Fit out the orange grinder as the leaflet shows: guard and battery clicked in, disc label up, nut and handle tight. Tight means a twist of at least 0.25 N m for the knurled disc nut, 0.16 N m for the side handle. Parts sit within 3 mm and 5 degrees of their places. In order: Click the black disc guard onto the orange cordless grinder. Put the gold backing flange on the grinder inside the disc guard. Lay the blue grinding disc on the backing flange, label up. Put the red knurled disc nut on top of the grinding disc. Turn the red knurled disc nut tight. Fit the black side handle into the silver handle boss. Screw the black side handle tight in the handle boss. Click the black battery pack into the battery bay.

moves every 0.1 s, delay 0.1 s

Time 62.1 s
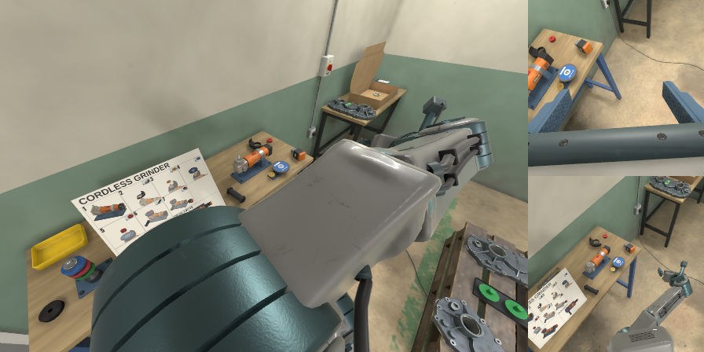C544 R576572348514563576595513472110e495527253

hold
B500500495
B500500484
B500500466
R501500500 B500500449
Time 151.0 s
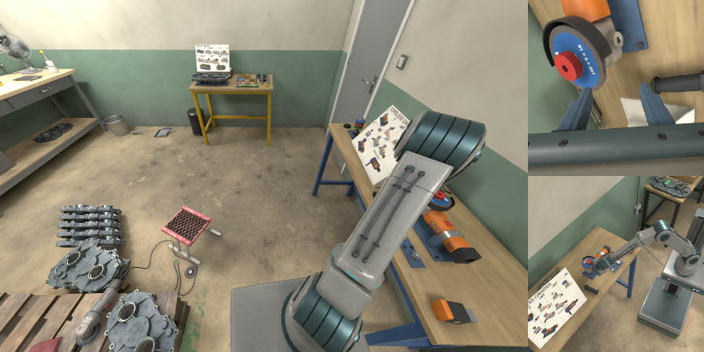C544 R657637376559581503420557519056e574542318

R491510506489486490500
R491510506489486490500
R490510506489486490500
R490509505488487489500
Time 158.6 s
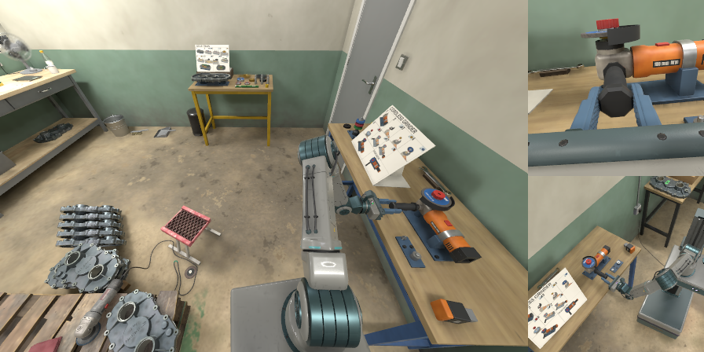C544 R644655365600500497497500400036e541579358

hold
R502500502504499500500
R502500502522499499500
R502500502542499498500
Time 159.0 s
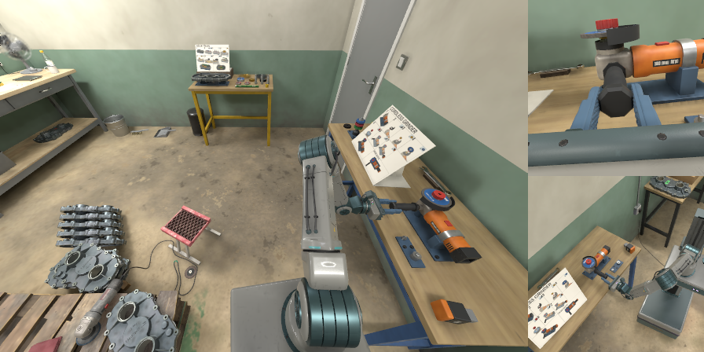C544 R644655365600500497497510401036e541579357

R502499502555499497500
R502499502558499497500
R502499502558500497500
R502499502558500497500e514495496
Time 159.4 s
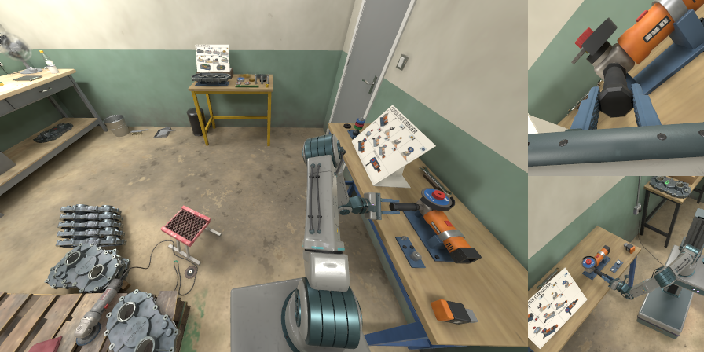C544 R643655365600501497497576435036e544576356

R502499502558500496500
R502499502558500496500
R502499502558500496500
R502499502558500496500
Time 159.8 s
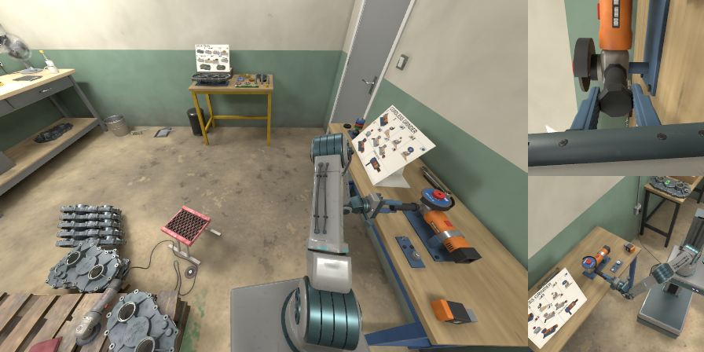C544 R644655365600501497499600509036e549574354

R502499502558500496500
R502499502558500496500e514498496
R502499502558500496500
R502499502554501496500
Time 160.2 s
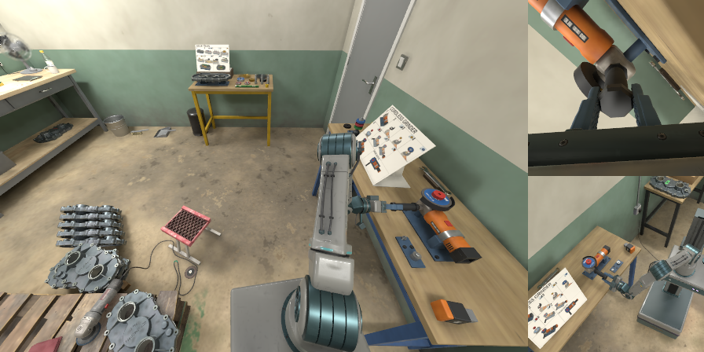C544 R644655365600501498501564577036e554572353

R502499502536501497500
R502499502516501498500
hold
hold
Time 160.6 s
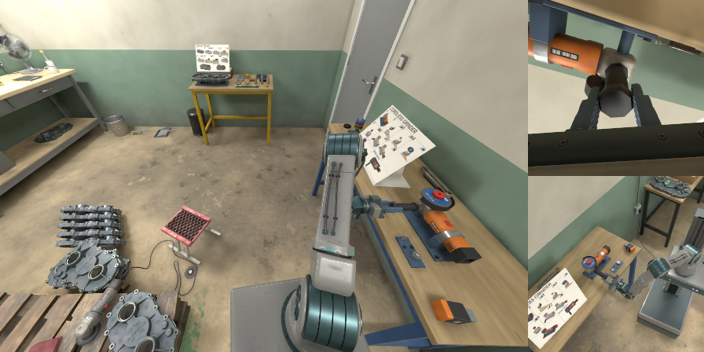C544 R644655365600501498502537593036e556572352

R500500500500500500500
hold
hold
hold
R501500501498501499512
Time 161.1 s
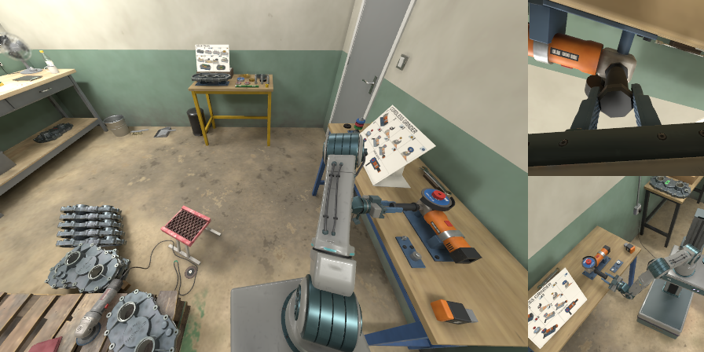C544 R644655365600501498501537593036e556572352

R502499502493501499500
R501499501475501500500
R500499500455500502500
R500500500442500502500
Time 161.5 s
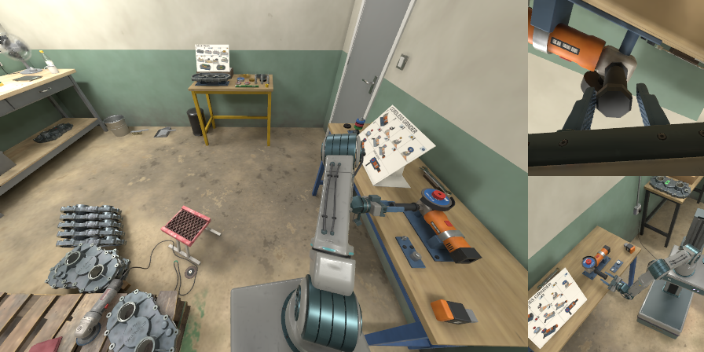C544 R644655365600500497502564577048e554573353

R500500501439500502500
R500500500439500502500
R499500500440501503500
R499500500440501503500
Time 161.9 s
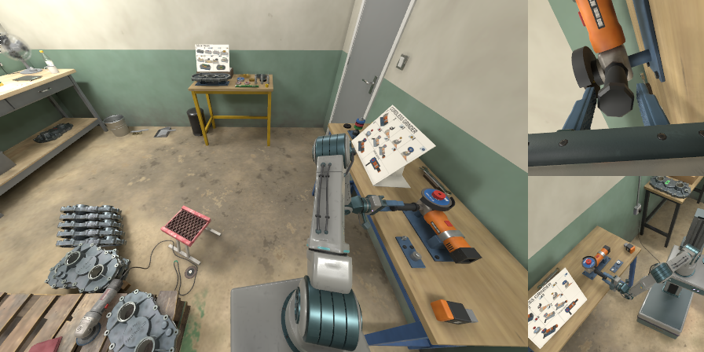C544 R644655365600500497500600503048e549575355

R500500500440500503500
R500500500440500502500
R500500499439500502500
R500500500439500502500
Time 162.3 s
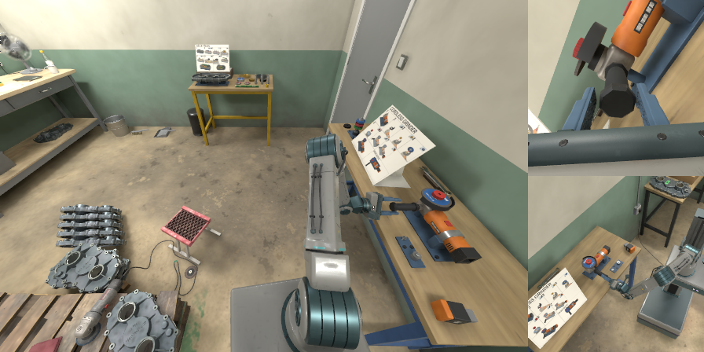C544 R644655365600500497498570428048e544578357

R500500500440500503500
R500500500440500503500e492504502
R500500500440500502500
R500500500439500502500
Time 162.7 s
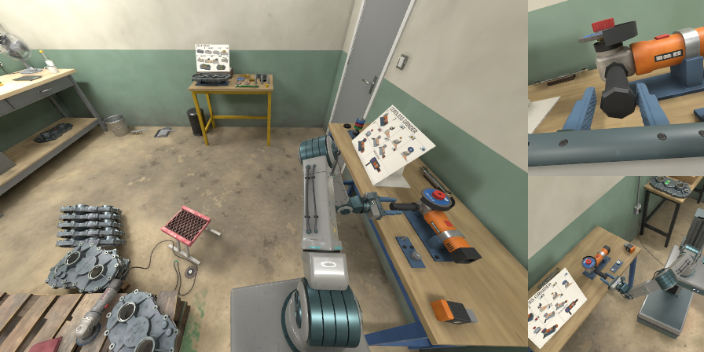C544 R644654365600500497497494400048e540579358

R499500501439500502500
R500499500440500502500
R500500500440500502500
R500500500439500503500
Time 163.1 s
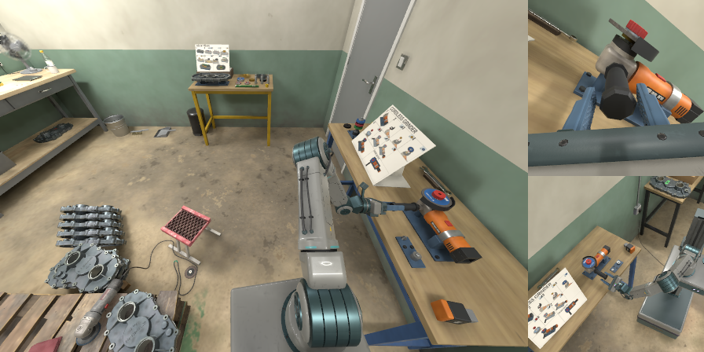C544 R644654365600500497498422438048e536582359

R500500500439500503500
R500500500440500502500e494505502
R500500499440500502500
R500500500440500502500
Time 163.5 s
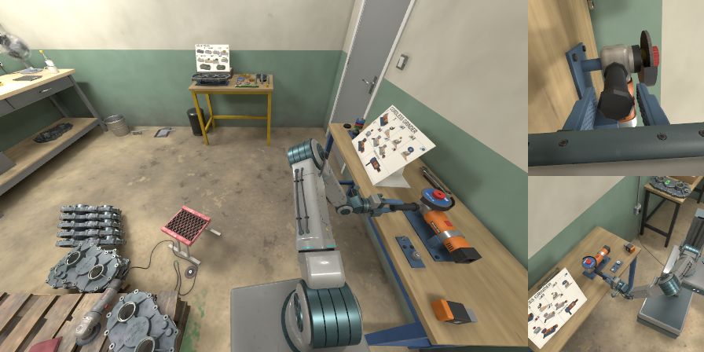C544 R644655365600500497500401517048e533584360

R499500500439501503500
R499500500439501502500
R500500500443500502500
R500500499460500502500
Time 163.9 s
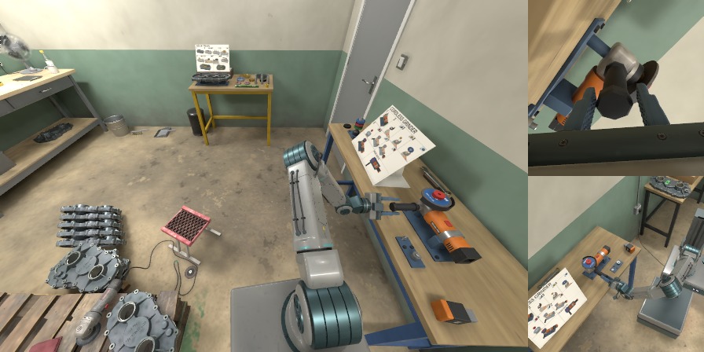C544 R644655365600500497502446584048e529587360

R500499499480500501473
hold
R500500499504500500500
R500500501525500499500
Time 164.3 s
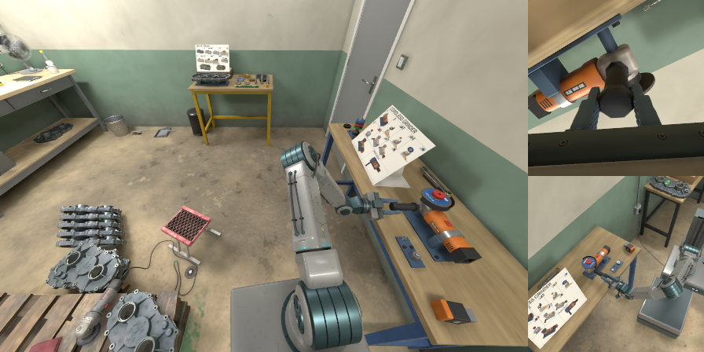C544 R644655365600500497503460591036e529587360

R500500501546500498500
R500499501558500497500e509493498
R501499501561500497500
R501499501561500496500
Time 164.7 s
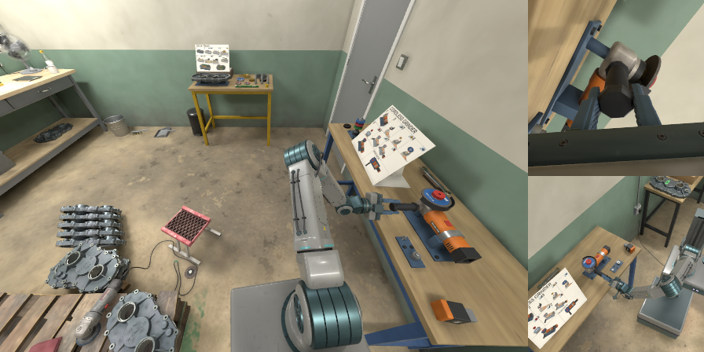C544 R644655365600501497502410544036e532584360

R501499501561500496500
R501499501561500496500
R501499501561500496500e509497499
R501499501561501495500
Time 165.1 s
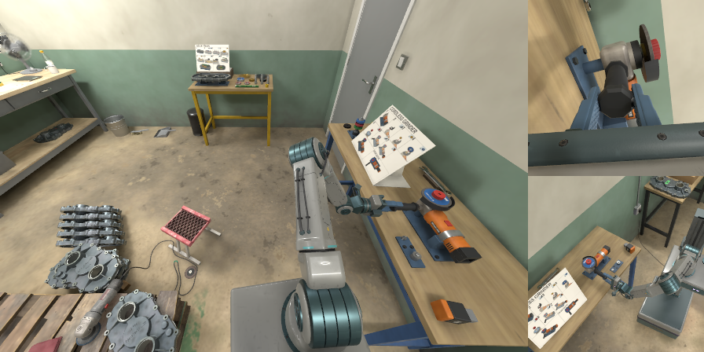C544 R644655365600502498501407463036e535582359

R501499500562501495500
R500499500562501496500e512496498
R500499500561501496500
R500499500560502496500
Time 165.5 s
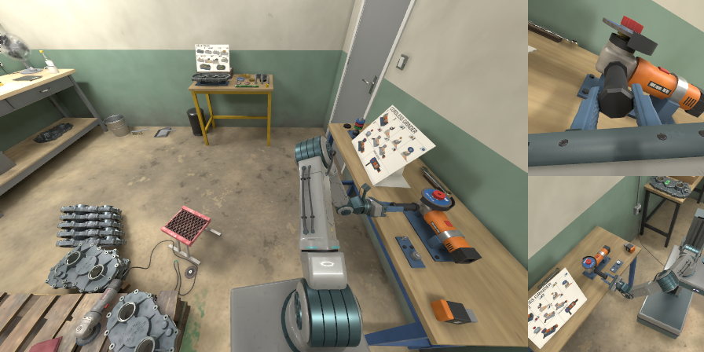C544 R644655365600501499499466406036e539579358

R500499500560502497500
R500499500561502497500
R500499500561502497500
R501499500561502497500e513495496
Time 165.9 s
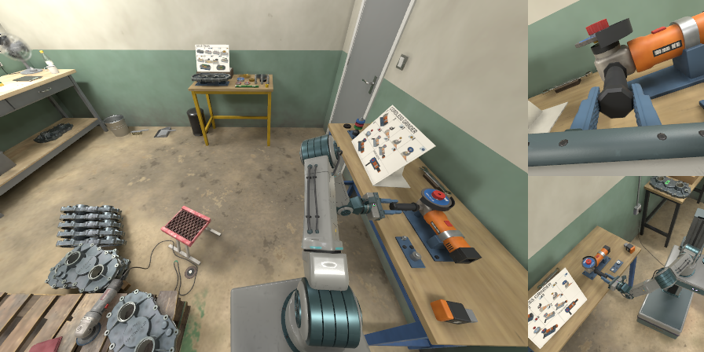C544 R644655365600500498498547412036e543578357

R501499500561501497500
R501499500561501497500
R501499500560501497500
R501499501560500497500
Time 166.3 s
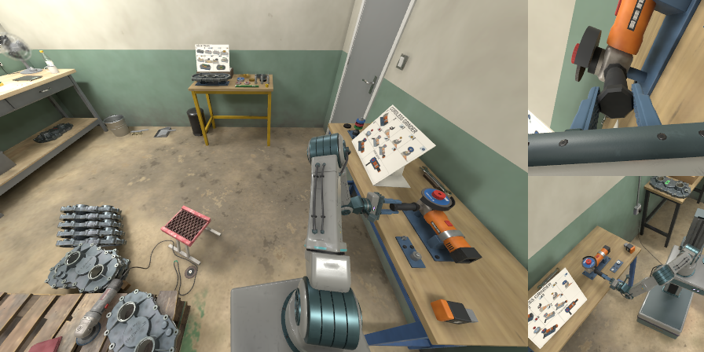C544 R644655365600501497499597476036e547575355

R501499501561500497500e514496496
R501499501561500496500
R501499500561501496500
R501498500560501496500
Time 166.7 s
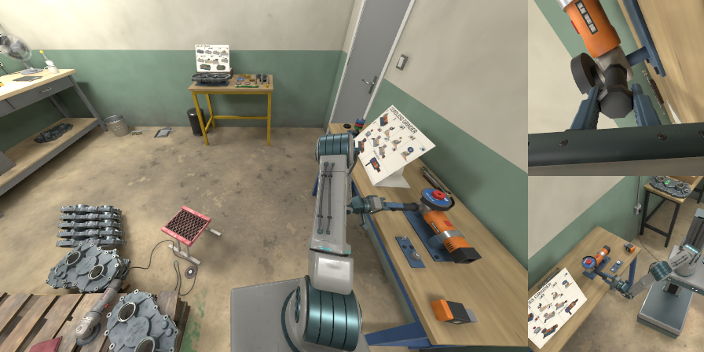C544 R644655365600501498500583556036e553573353

R501498500556501496500
R501498500537501497500
R501498500516502498500
hold
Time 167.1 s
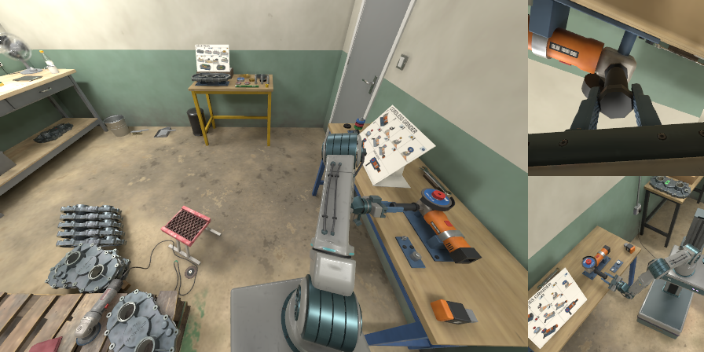C544 R644655365600501498501542591036e555572352

hold
R500500500500500500500
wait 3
R500499500498501499512
R500499500493501499500
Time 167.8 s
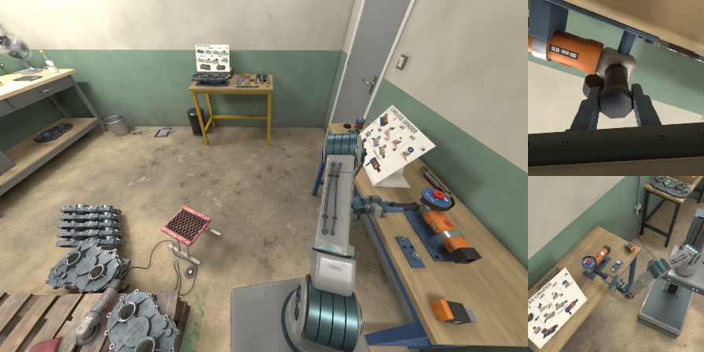C544 R644655365600501498501542591042e555572352

R500499500474501500500
R500500500454501501500
R500500500442501502500
R500500500439500503500
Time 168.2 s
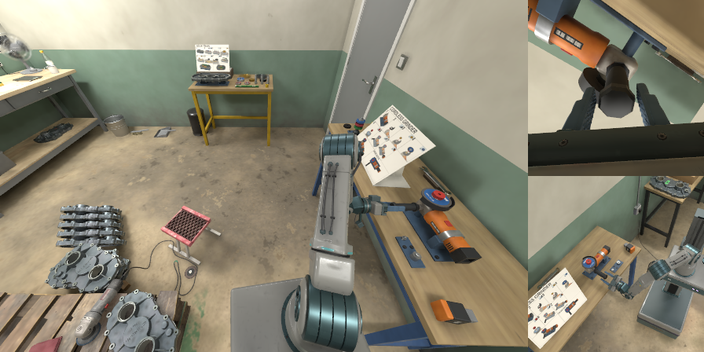C544 R644655365600500497502576565048e552574354

R500500500439500503500
R500500499440500503500
R500500500440500502500
R500500500440500502500
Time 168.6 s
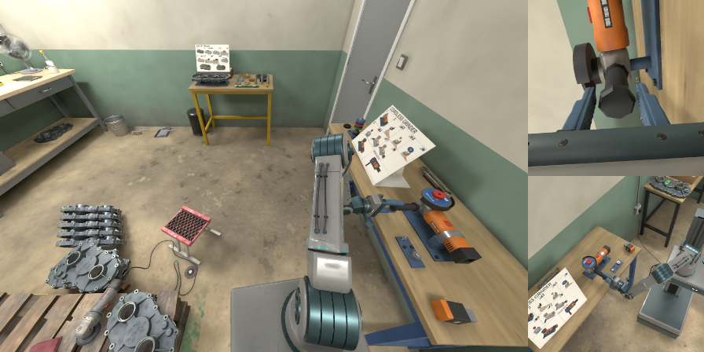C544 R644655365600500497499599488048e547576355

R499501500439500502500
R500500500439501502500
R500500500439501502500
R500499500440500502500e492504502
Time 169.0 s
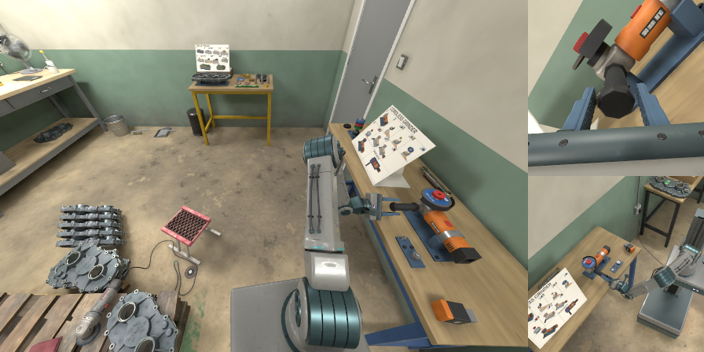C544 R645655365600500497498557418048e542579357

R499500500440500503500
R500500500440500503500
R500500500440500502500
R500500500439500502500
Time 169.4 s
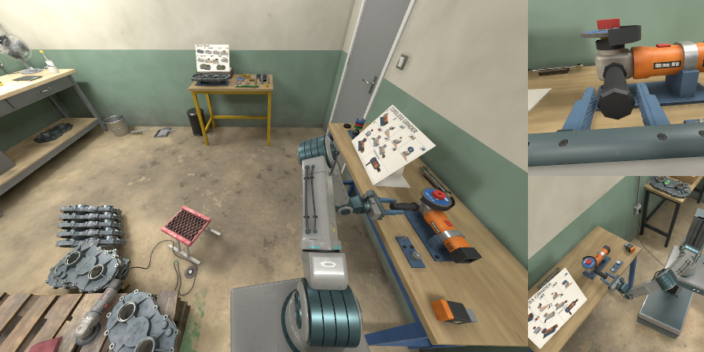C544 R644654365600500497497477403048e538580358

R500500500439500502500
R500500500440500503500
R500500500440500503500
R499500500440500502500
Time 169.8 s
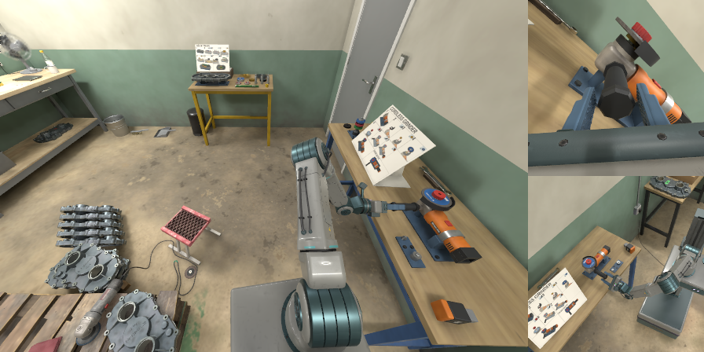C544 R645654365600500497499413451048e534583359

R499500500439500502500
R500500500439500502500
R500499500440500502500e495503501
R500500500440501502500
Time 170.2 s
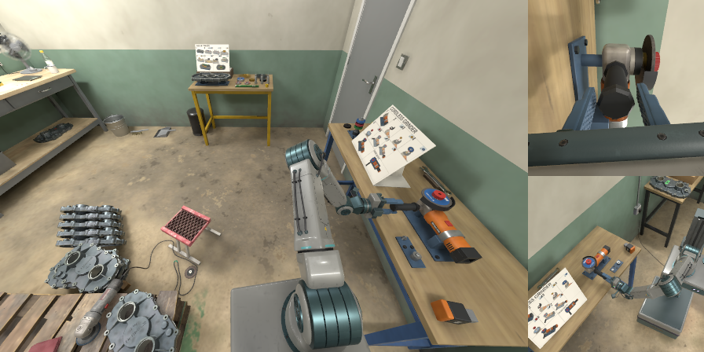C544 R644654365600500498500405533048e531586360

R500500500439501503500
R500500500443500503500
R500499500460500502500
R500500499480500501473
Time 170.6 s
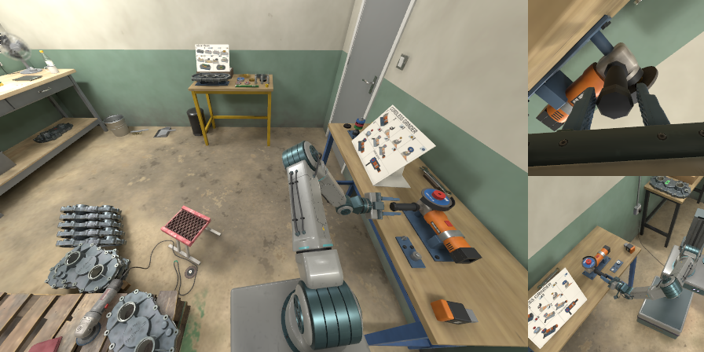C544 R644654365600500497502457590048e529587360

hold
R500500499504500500500
R500499500525500499500
R500499500546500498500
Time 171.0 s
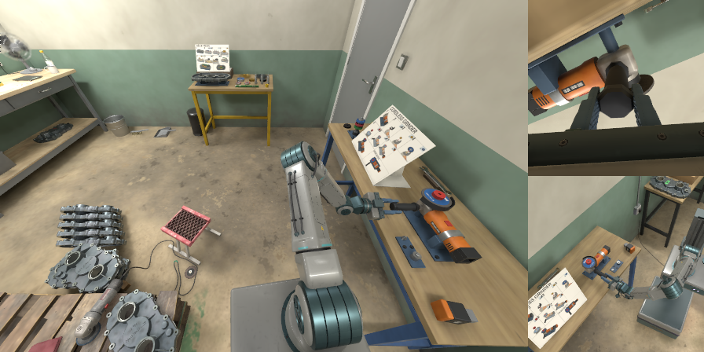C544 R644654364600500497503462592036e529587360

R500499500558500497500
R500499500560500497500
R500499500560500497500
R500499500561500496500
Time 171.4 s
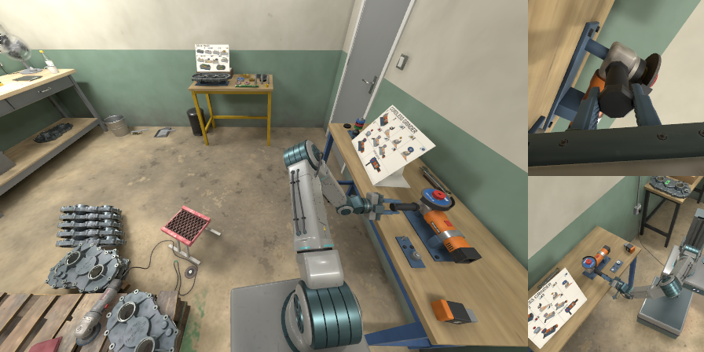C544 R644655364600501497502408539036e531584360

R500498500561501496500e511494498
R500498500561501496500
R500498500560501496500
R501498500560501496500
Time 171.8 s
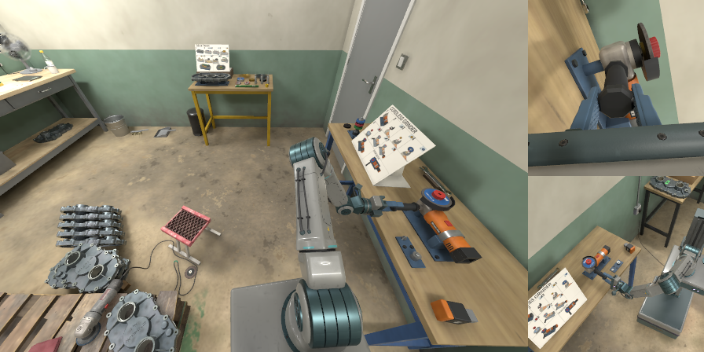C544 R644655365600502498501409458036e535581359

R501498500561501495500
R501498500561502495500
R500498499561502496500
R500498499561502497500e513495497
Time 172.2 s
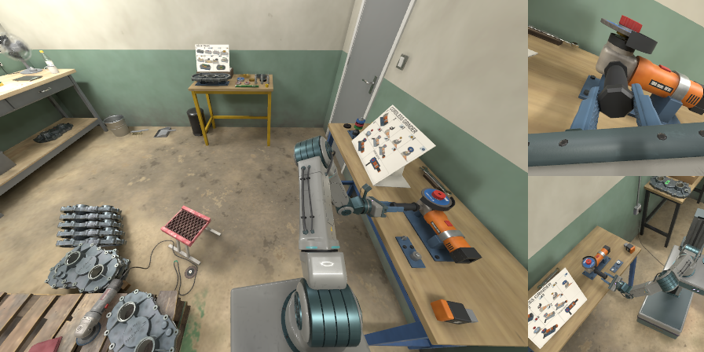C544 R644655365600501499499471404036e539580358

R500498499561502497500
R500498499560502497500
R500498499560502497500
R500498499561502497500
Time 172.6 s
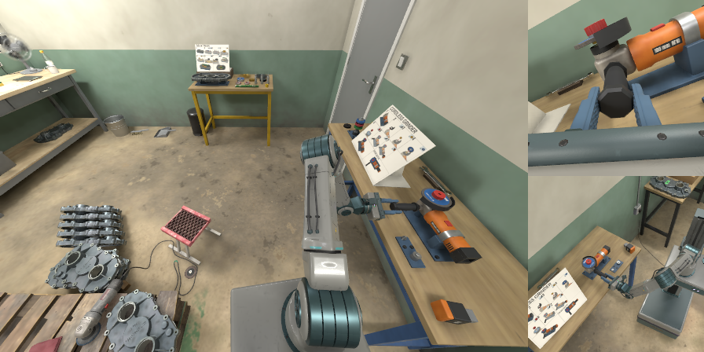C544 R644655365600501499499551414036e543577356

R500498499561502497500
R501498499561501497500e514494496
R501498499561501497500
R501498499561501497500
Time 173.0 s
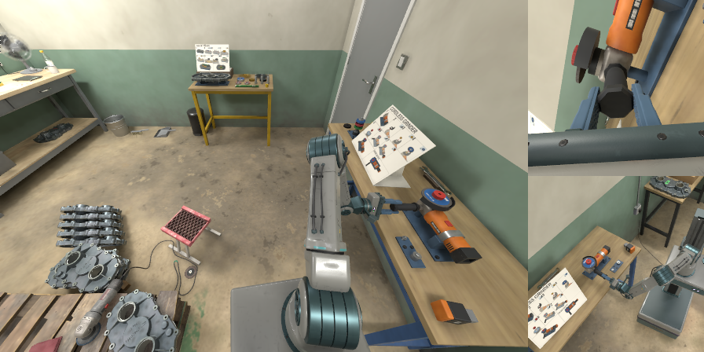C544 R644655365600501498499598481036e548575355

R501498499560501497500
R501498499560500496500
R501498499560501496500
R501498499557501496500
